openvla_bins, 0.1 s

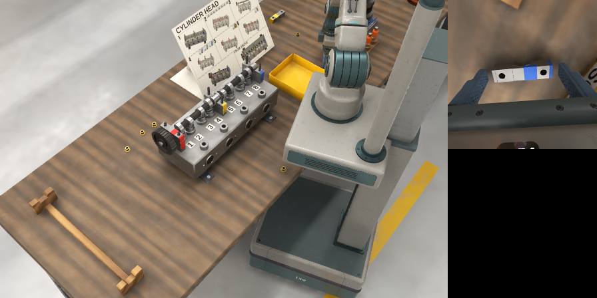R 409 -373 1902, 0 61 79, -18 78 -60, 102. Base. Camera 1312, 0 -61 -80

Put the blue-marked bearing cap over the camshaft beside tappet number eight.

128 129 129 128 128 128 236 128 128 128
